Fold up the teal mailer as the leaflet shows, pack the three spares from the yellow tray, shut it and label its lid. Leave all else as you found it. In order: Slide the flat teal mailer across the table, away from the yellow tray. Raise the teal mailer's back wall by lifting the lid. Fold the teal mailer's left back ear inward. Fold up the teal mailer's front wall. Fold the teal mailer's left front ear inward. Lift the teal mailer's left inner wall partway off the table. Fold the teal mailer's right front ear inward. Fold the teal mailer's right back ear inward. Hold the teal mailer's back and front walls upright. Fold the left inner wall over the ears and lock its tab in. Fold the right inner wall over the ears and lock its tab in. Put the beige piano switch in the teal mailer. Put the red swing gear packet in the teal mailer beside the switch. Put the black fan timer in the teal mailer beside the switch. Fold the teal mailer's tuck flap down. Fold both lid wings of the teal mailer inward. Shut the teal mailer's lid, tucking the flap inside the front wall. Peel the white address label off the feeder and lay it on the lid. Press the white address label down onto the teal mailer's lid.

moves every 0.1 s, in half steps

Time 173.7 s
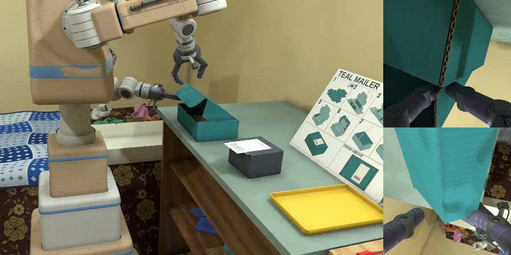C520 R503582606514585552409531474050t500467646i500533646e508509519 L501607627598508482516523596000t500506645i500492647e408583684

R489534555490492497500
R480526528
R476522515
R478518511
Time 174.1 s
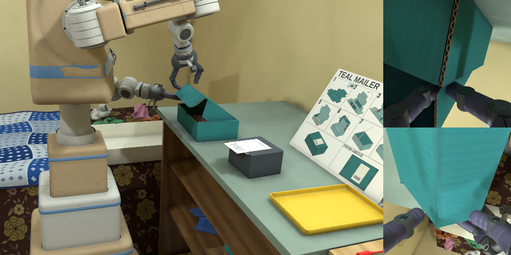C520 R500589615513587548410531469050t500467646i500533646e505512531 L501607627598508482516523596000t500506645i500492647e408583684

R485510506
hold
hold
hold
hold
